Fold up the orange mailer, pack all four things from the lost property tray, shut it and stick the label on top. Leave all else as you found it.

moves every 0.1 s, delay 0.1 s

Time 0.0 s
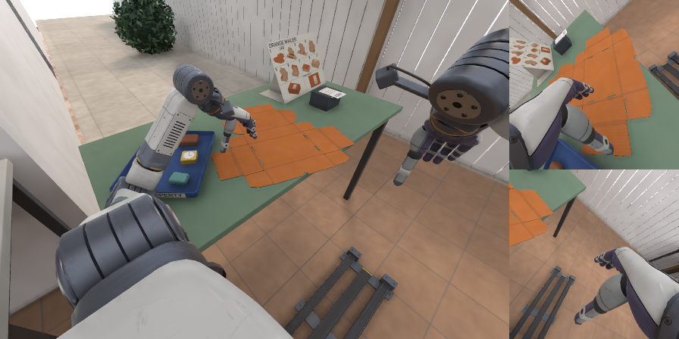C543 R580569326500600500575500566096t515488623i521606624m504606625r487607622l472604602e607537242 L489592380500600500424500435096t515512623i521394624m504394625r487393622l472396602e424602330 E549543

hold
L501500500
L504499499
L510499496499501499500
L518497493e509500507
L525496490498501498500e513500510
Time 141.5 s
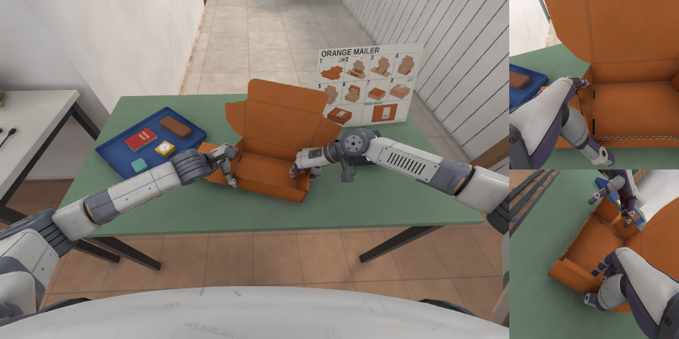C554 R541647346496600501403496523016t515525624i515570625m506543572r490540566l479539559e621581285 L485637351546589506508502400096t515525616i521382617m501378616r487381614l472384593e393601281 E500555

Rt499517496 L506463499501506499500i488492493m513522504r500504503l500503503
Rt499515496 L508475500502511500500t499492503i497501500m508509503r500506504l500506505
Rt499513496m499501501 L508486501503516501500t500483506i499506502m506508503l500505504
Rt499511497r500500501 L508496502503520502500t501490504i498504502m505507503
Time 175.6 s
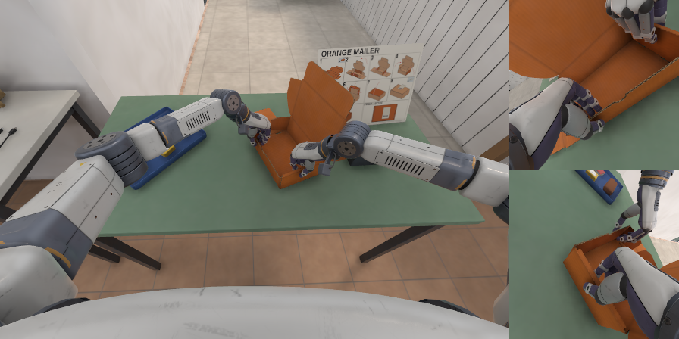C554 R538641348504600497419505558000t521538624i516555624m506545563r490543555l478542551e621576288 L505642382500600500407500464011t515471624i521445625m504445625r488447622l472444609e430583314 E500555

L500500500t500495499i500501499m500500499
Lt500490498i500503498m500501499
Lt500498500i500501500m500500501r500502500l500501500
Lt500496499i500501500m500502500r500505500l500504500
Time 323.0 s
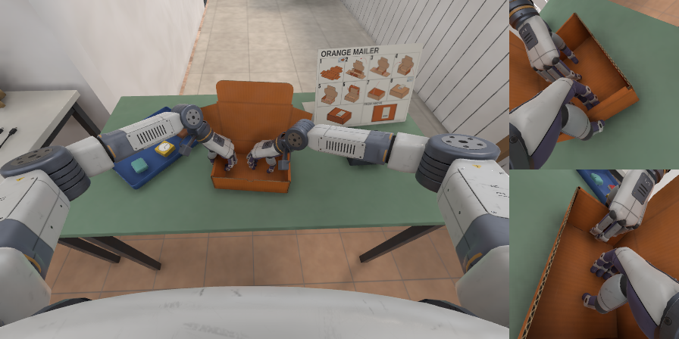C554 R507651360500600501406500534041t515520624i521577625m504577625r488578622l472581609e594578310 L471649360485599502401485507020t515472624i523437625m506436624r490455560l478459554e403582304 E500555

hold
L496504501499499497500
L495503502498499496500
L495501502498499494500
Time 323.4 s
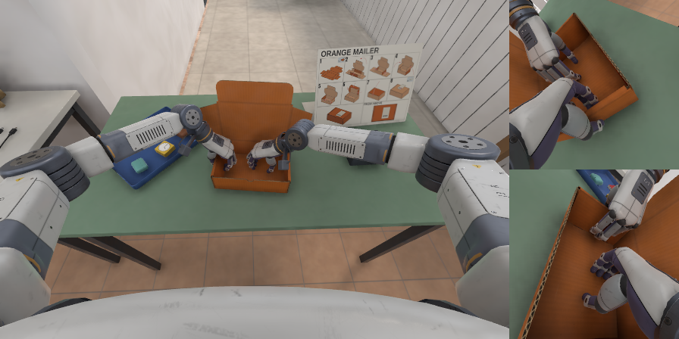C554 R507651360500600501406500534041t515520624i521577625m504577625r488578622l472581609e594578310 L470649360486599502401486508018t515471624i523438624m506438624r489454560l478458552e403582304 E500555

L495500502499498494500r500501499l500500499
L495499502499498494500t504468487e493500495
Lt504467486m499507497r500501499l500500499
Li499508497
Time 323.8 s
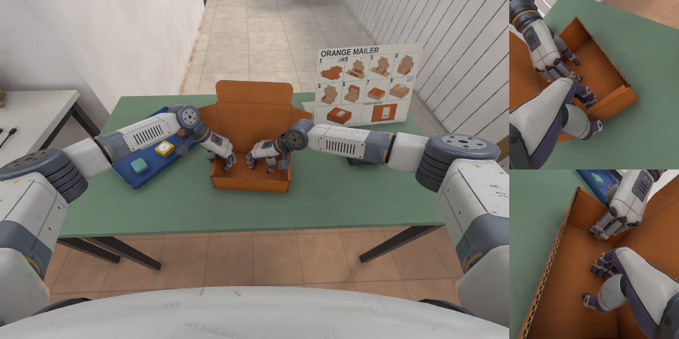C554 R507651359500600501406500534041t515521624i521577625m504577625r488578622l472581609e594578309 L470649360490599501401490508017t515471624i523439624m506439623r489453561l478458552e402583303 E500555

hold
Lr500502499
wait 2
L497501502499498499500
L498501502499498501500i500508497
L498501502499498502500t504468487
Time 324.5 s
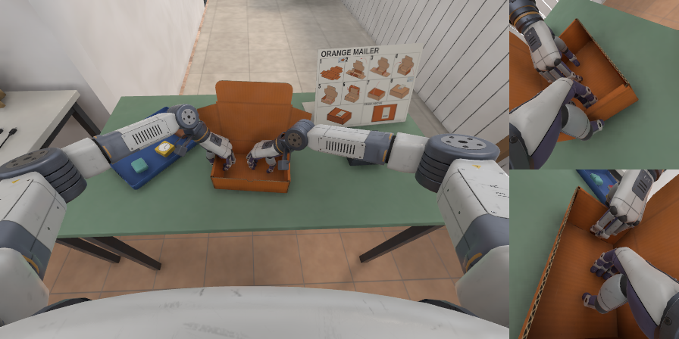C554 R507652360500600501406499534041t515521624i521577625m504577625r488578622l472581609e594578309 L470649360489599501401489509017t515471624i522439624m506439623r489453561l478458551e402582303 E500555

L499502502500498503500t503473489i500507498m500505498
L499502502500498503500t503479493i500504499m500503500
L500503502500499504500t502485496i500502500m500501500r500501499
L501506501500499508500t500495499i500501500r500499500
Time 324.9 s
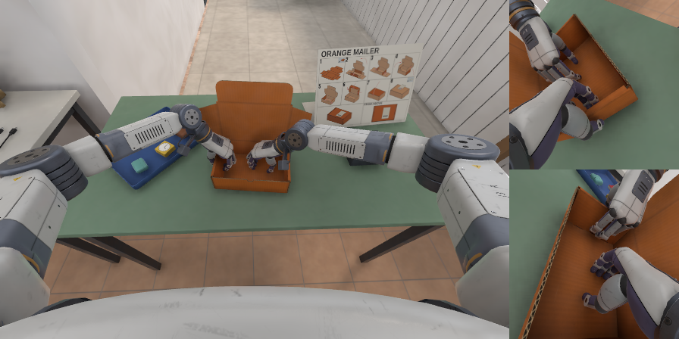C554 R507652360500600501406500534041t515521624i521577625m504577625r488578622l472581609e594578309 L470649360485599502401485507017t515470624i524438624m506438623r489454561l478458551e403581304 E500555

L502509501500499512500t499500500
L501509501500500510500t499499500
hold
L498506501499500502500t501492498i499500500m500499501r501507505l501503508
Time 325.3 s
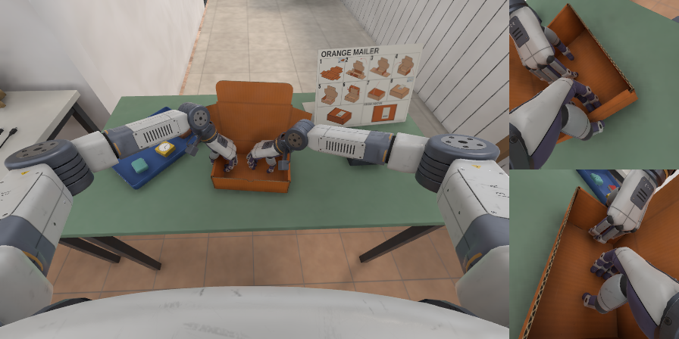C554 R507652360500600501406499534041t515521624i521577625m504577625r488578622l472581609e594578310 L471650360474596502404474507022t514474625i524437625m506437623r489453561l478458551e406580307 E500555

Lt502481495i499505499m500503500r501507503l501502506
Lt503471490i498511497m500509497r501503500l501501503
L498506501500500501500t504467487i498515495m500514494r500500497l500499498
Lr500500497
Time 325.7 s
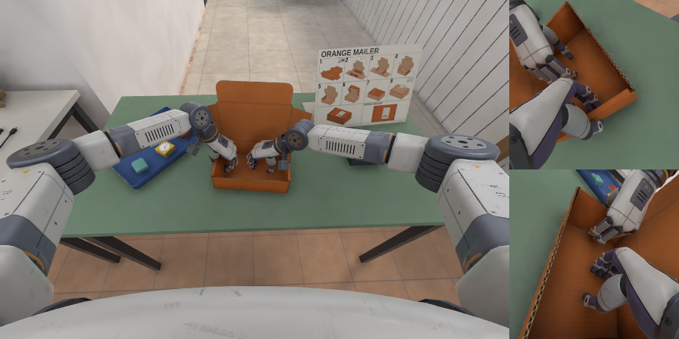C554 R507652360500600501406500534041t515521624i521577625m504577625r488578622l472581609e595578310 L470650360473596502404473507017t515469624i523438625m506437624r490458563l479460556e406580307 E500555

Lr500500497l500499498
Lt504472488m499504499r500499498l500499498
Lr500500497l500499498
Lr500500497l500499498
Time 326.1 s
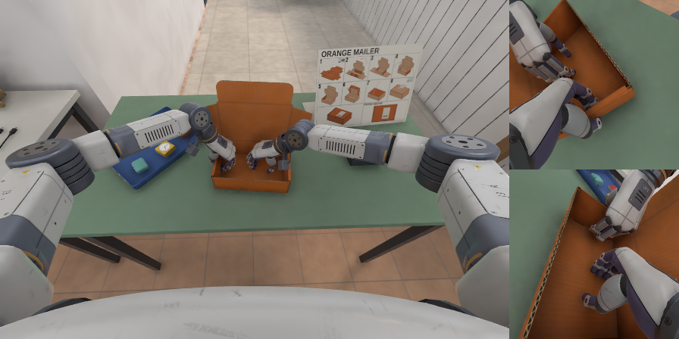C554 R507652360500600501406500534042t515520624i521577625m504577625r488578622l472581609e595578310 L469650360472596502404472507005t515465623i522445622m506445621r490457561l478459554e406580307 E500555

Lr500499497l500499498
L502503501
L502502501499500497500r500500498l500500499
L502500501499500495500
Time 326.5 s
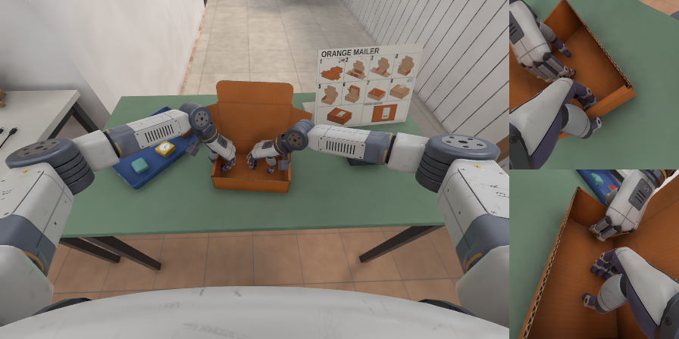C554 R507652360500600501406500534042t515520624i521577625m504577625r488578622l472581609e595578309 L469650360472596502404472507005t515465623i522445622m505445621r490455559l478458551e406580307 E500555

L501498501499500494500
L501496501500499494500
L501496501500499495500
Lr500501499
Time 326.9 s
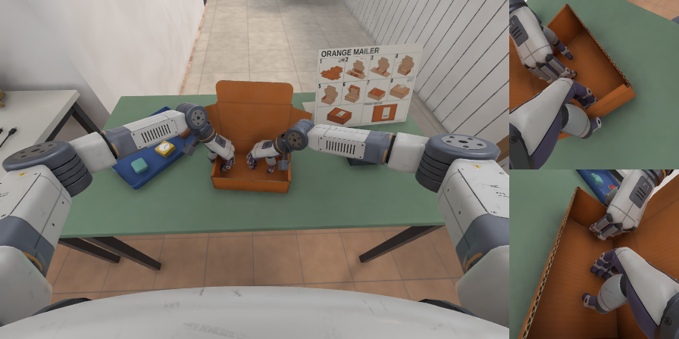C554 R507652359500600501406500534042t515520624i521577625m505577625r488578622l472581609e595578309 L469650360477597501403477508005t515466623i522446622m505446621r490454559l478458552e405580306 E500555

Lt503471487
L501498502
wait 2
L500500501
L500503501500498498500i499505498
L500505500
L499508500500498499500
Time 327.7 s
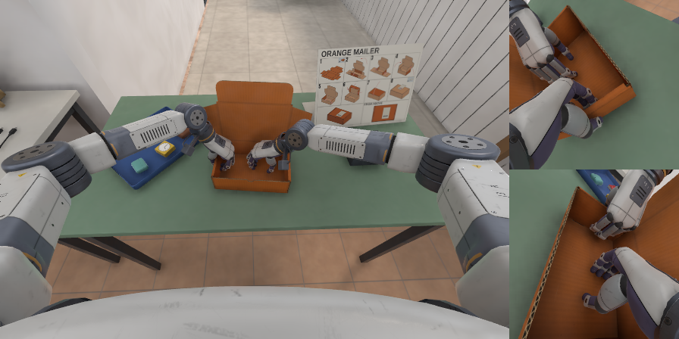C554 R507652360500600501406500534042t515520624i521577625m505577625r488578622l472581609e595578309 L469650360477597502403477508005t515466623i522446622m505446621r490454559l478458551e405581306 E500555

L500510500500498504500
L501512500500498508500m500502499
L501512500500499507500r500501499
L501511500499499503500m500504498r500501499
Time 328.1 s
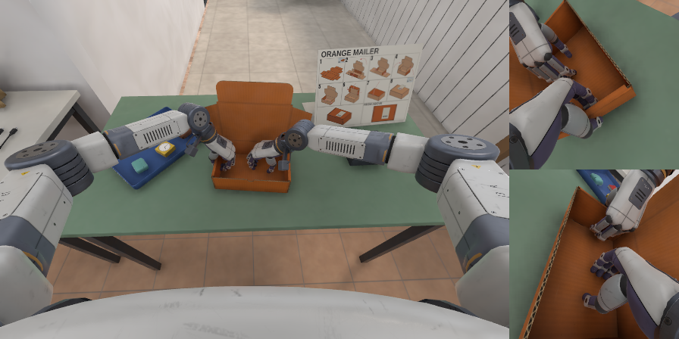C554 R507652360500600501406500534042t515520624i521577625m504577625r488578622l472581609e595578310 L469651361470595503405470506005t515465623i522446622m505445621r490455558l478458551e407580308 E500555

Li499506498
Lr500501499
hold
hold
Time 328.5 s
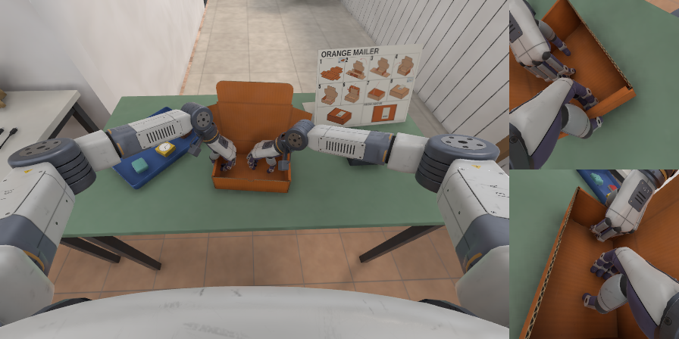C554 R507652360500600501406500534042t515520624i521577625m504577625r488578622l472581609e595578310 L469651361470595502405469505005t515465623i522446622m506445621r490455558l478458551e407580308 E500555

L501513500499500502500
L501516500499500503500e506501503
L501518500499500504500
L501520499499500505500
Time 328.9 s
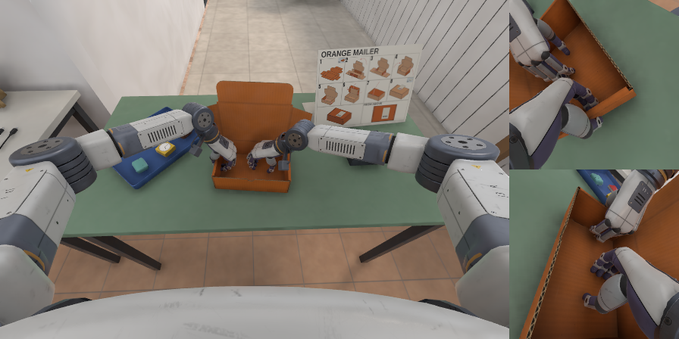C554 R508652360500600501406500534041t514520624i521577625m504577625r488578622l472581609e595578310 L470651361468595503405468505005t515465623i522446622m506445620r490456557l478458551e407579309 E500555

L501521499t503472488m500504499r500501499
L501520499
L501520499498501503500
hold
hold
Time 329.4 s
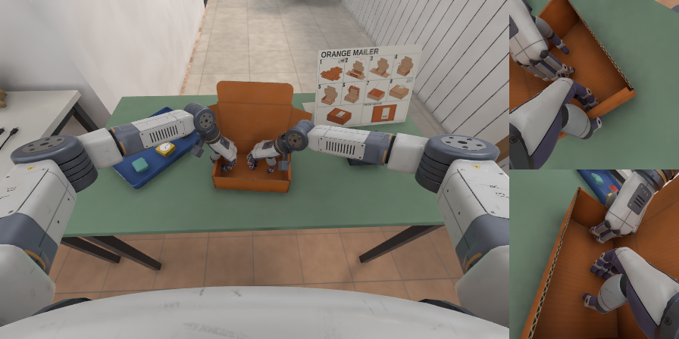C554 R508652360500600502406500534041t514521624i521577625m504577625r488578622l472581609e595578310 L470651361467594503406467505005t516465623i522446622m506445620r490456557l478458551e408579310 E500555

L500512499498500500500t503474489i500505498m500504499
L499505499498500498500t502476491i500504499m500502500
L499504499498500497500t502478492i500503499m500501500
L499503499t502480493i500502500
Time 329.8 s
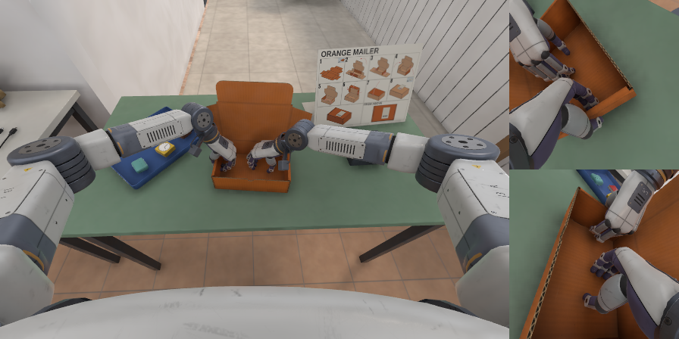C554 R507652360500600501406500534042t514520624i521577625m505577625r488578622l472581609e595578310 L469651360469595502405469505005t516466623i522446622m506445621r490456557l478458551e407579308 E500555

L500503499499500498500t502481493
L500502500499500498500t501486495i500502499m500500501r500501499
L500502500499500497500t500495499i500501499m500501500
L499500500499500497500t500499500r500501500
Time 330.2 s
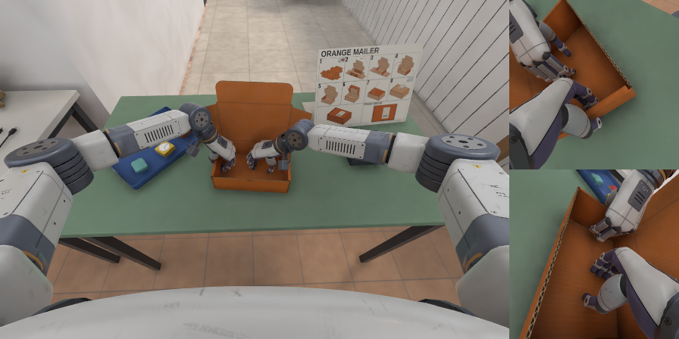C554 R507652359500600501406500534042t515520624i521577625m505577625r488578622l472581609e595578309 L469651360472596502404472506007t515467623i523445623m506445622r490456557l478458551e406579307 E500555

L499495500499499495500r500501500
L498488500499499492500r500500499
L497482501499499489500r500500499
L495481502500499488500i500501500m500501500
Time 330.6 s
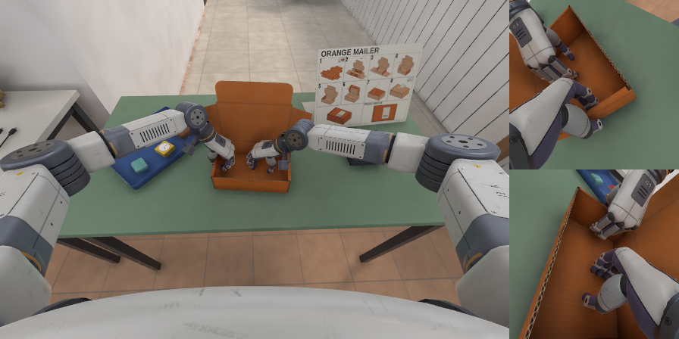C554 R507652359500600501406500534041t515521624i521577625m505577625r488578622l472581609e594578309 L470647359480598500402480507009t515470624i523446622m506445621r490455558l478458551e403580305 E500555

L494483502500499486500t501495498
L496488501499500485500t500498500i501493503m500494504r500505509l501503509
L496494502499500484500t500496500i500496502m500497502r500504508l501503508
L496498502499500484500t500493498i500499500m500502499r500502503l501501503
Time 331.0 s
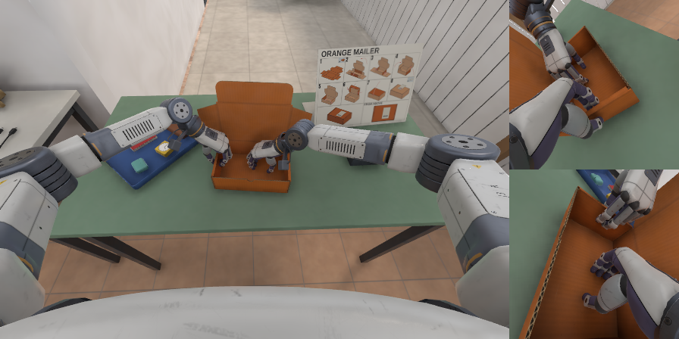C554 R507652359500600501406500534041t515520624i521577625m505577625r488578622l472581609e595578309 L469642360499600500400499506011t515466624i523440625m506441625r490460564l479461558e398581301 E500555

L497503501499500488500t501485495i499505498m500505497r500500497l501499498
L499503501499500494500t501488496i499504499m500504499
L501503501499500498500t502485495i499505499m500506498r500500497l500500498
L501503500499500499500t501486495i499505498r500500497l500500498
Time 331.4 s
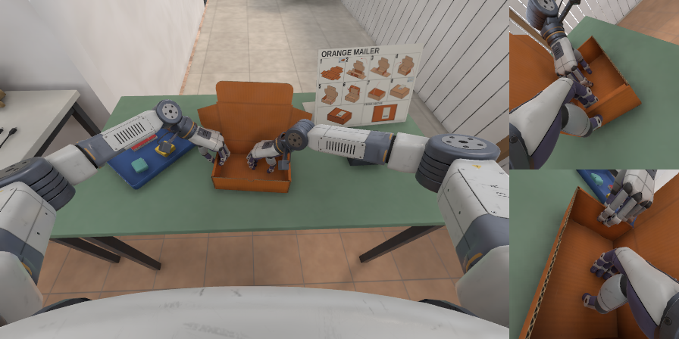C554 R507652360500600501406500534041t515520624i521577625m505576625r488578622l472581609e595578309 L468642360510600499401510506005t516462623i523442624m506442624r490460561l479460555e397584298 E500555

L501503500499500498500t501485495i499506498m499508497l500500498
L500504501r500499497l500499498
L501504501500500499500l500499498
Lr500499498l500499498
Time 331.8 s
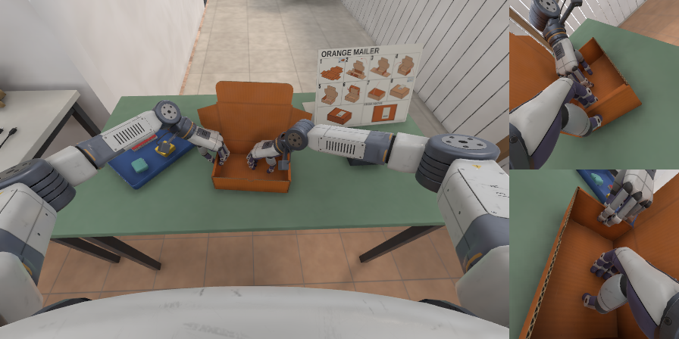C554 R507652360500600501406500534041t515520624i521577625m505577625r488578622l472581609e595578309 L468642360512599499401512506005t515462623i523442624m506442624r490459558l478459553e397585298 E500555

hold
L501504501
Lr500499499l500499499
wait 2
L501506501
L501509501
L501511501e502501501
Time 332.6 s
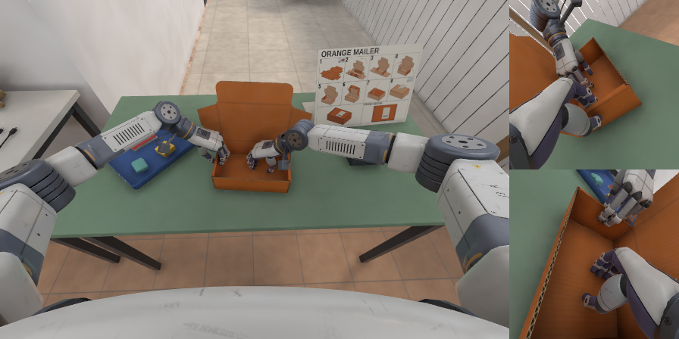C554 R507652360500600501406500534041t515520624i521577625m505577625r488578622l472581609e595578310 L468642360512599499401512506004t515462623i523442624m506443624r490458556l478458551e397585298 E500555

L501513501t502486495r500499500
L500515501
L500515500
L500515500
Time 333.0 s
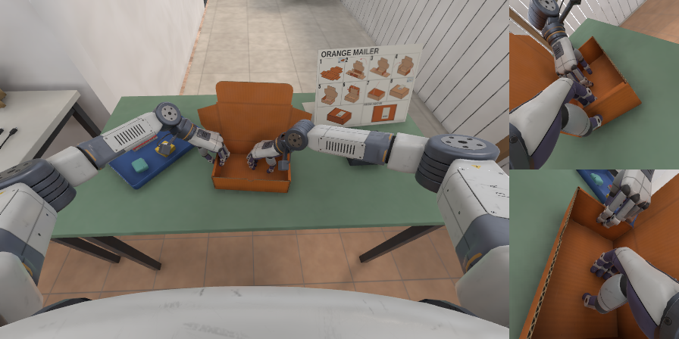C554 R507652360500600501406500534041t515520624i521577625m504577625r488578622l472581609e595578310 L468644360512599500401512506004t515462623i523442624m506443624r490457556l478458551e397585298 E500555

L500515500
L500518500m500506497
L499519500
L499519500
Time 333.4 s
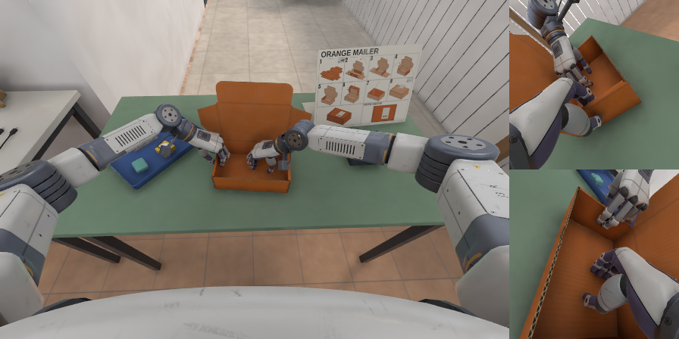C554 R507652360500600501406499534041t514521624i521577625m504577625r488578622l472581609e595578310 L468644361513599501401513506004t516462623i523443624m506443624r490456556l478458551e397586299 E500555

L499519500
hold
hold
L499517500t501482493i499507498m500507497
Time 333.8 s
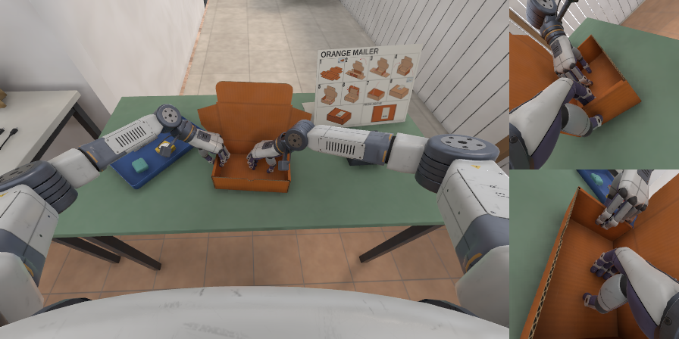C554 R507652360500600501406499534041t514521624i521577625m504577625r488578622l472581609e594578310 L468645361513599502401513506004t516462623i523443624m506443623r490456555l478458551e397586299 E500555

L499516500t502479491i499508497m499509496
L499515500t501483493i499506497m499507497
L500514500t501488496i500504498m500505498
L500513500t500496499i500501500m501502500
L500511500t500501500i500499500m501499500
L500507500t500502500i500498500m500498500
L500503500497500502500t500499500i500499500m500499500
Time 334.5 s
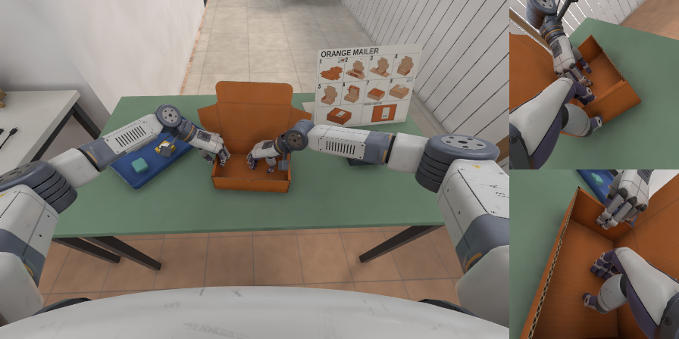C554 R507652360500600501406500534041t514521624i521577625m504577625r488578622l472581609e594578310 L468645361513599501401513506008t516465623i523442624m507442624r490457555l478458550e397586298 E500555

L500498500t500501500i500498501m500498500
L501494500498500502500t500504500i500496501m500496500r500500501l500500501
L501492501499500502500t500507500i500495500m500495500r500501502l501502504
L501493501t500508500i500494500m500493501r500502506l501503504
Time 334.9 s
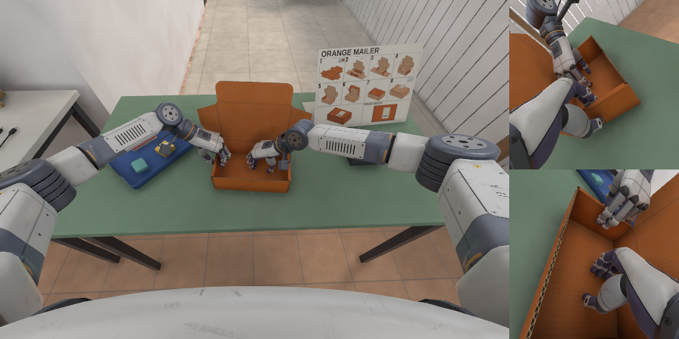C554 R507652359500600501406500534041t515520624i521577625m505576625r488578622l472581609e595578309 L468642360510599499401510506016t515469623i523437625m507437624r490457557l478459552e397584298 E500555

L501495501500500501500t500506500i501494500m500494501r500501504l500501503
L500496501500500501500t500504501i501496501r500503504l500500502
L500497501r500502504l500500502
hold
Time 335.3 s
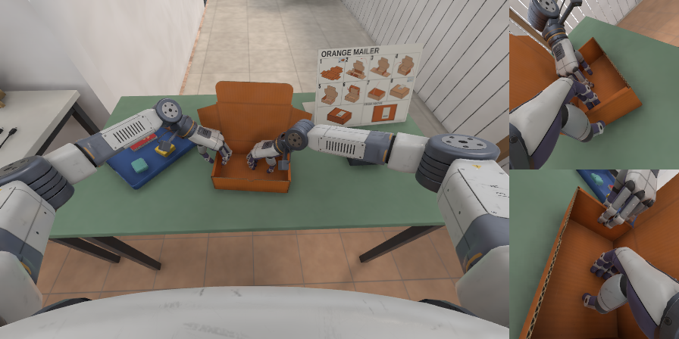C554 R507652359500600501406500534041t515520624i521577625m505576625r488578622l472581609e595578309 L468641360509600499401509506028t515475624i524432625m507432625r490460562l478460555e396583299 E500555

Ll500500502
Lr500499502
Ll501500502
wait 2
L501500500l500501501
L501500499
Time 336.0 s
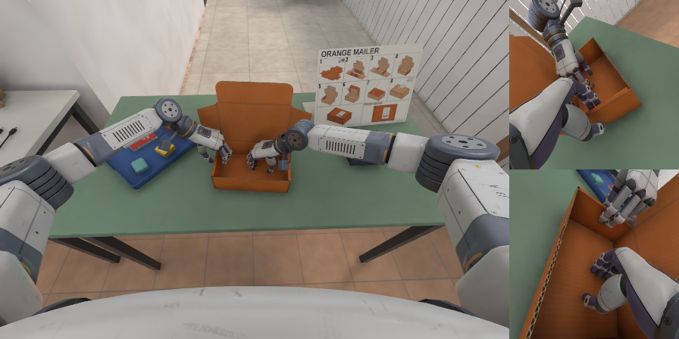C554 R507652359500600501406500534041t515520624i521577625m505576625r488578622l472581609e595578309 L468640360509600499401509506029t515475624i524431626m507432625r490460566l479461559e396583299 E500555

Ll500500501
hold
hold
L500492501500500501500t500503500i500497500m499497501
L501483501t500506500i500494500m499494501e496488503
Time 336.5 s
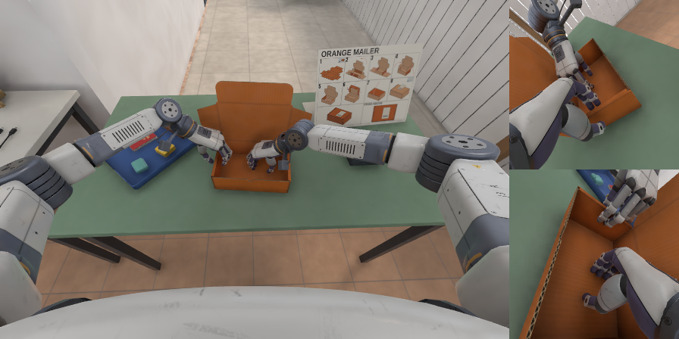C554 R507652359500600501406500534041t515520624i521577625m505576625r488578622l472581609e595578309 L469640359509600499401509506029t515475624i524431626m507432625r490460566l479461560e396583298 E500555

L501476501500499501500t500505500
L502477500500498501500t500504500i500496500m500496500
L502477498499493501500
L502477495499488501500t500502500m500498500
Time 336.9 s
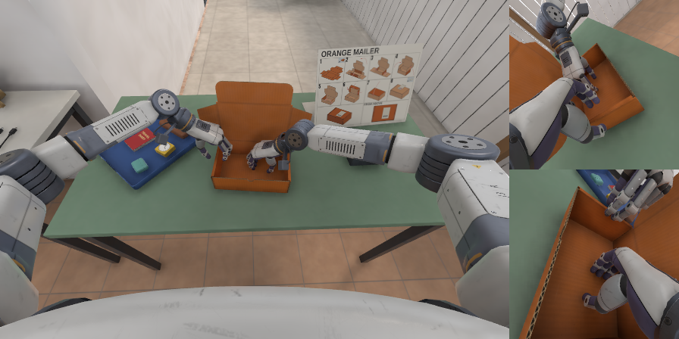C554 R507652359500600501406500534041t515520624i521577625m505576625r488578622l472581609e595578309 L469631359507600500400507504041t515481624i524425626m506425626r490460566l479461560e393578299 E500555

L502477493500483501500i500499500
L502477492500481500500
L503478492500480500500
L502478492500480500500t500501500i500499500m500499500
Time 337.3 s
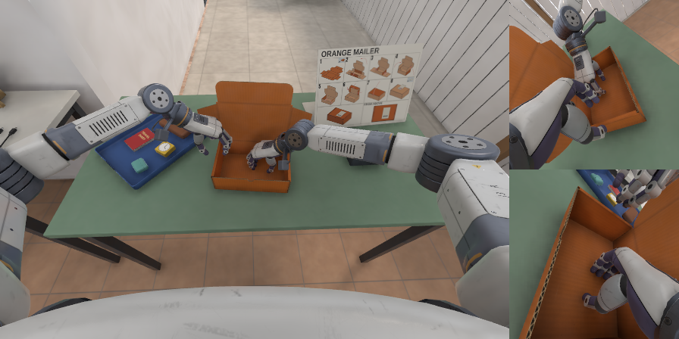C554 R507652359500600501406500534041t515520624i521577625m505576625r488578622l472581609e595578309 L469622356506600501402506482043t515482624i524424626m506424626r490460566l479461560e386573294 E500555

L503478492500481500500
L502477492500480500500t500501500i500499500
L504477493500480500500t500501500e490484494
L504477494499480500500
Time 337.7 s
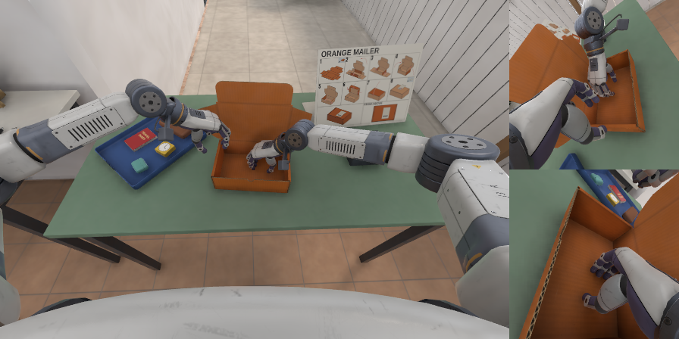C554 R507652359500600501406500534041t515520624i521577625m505576625r488578622l472581609e595578309 L470613352505600503410506457045t515483624i524423626m506423626r490460566l479461560e382568291 E500555

L507475499498481500500
L511473504498480501500
L514472508497480502500
L516470511497480502500
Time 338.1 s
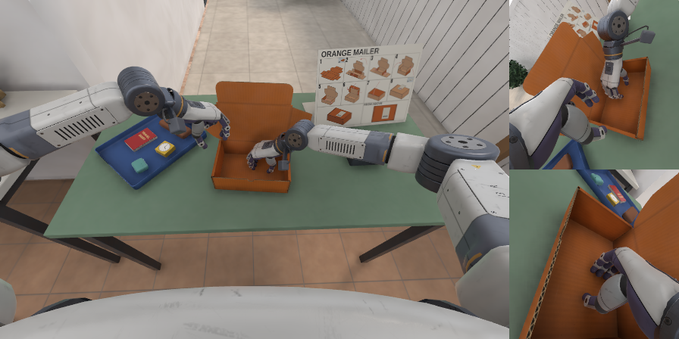C554 R507652360500600501406500534041t515520624i521577625m505576625r488578622l472581609e595578309 L473603352504600503424505435046t515484624i524423626m506423626r490460566l479461560e383563294 E500555

L516470512497481502500
L516470512497481502500
L516470512497480502500
L516469512497480502500e527477523
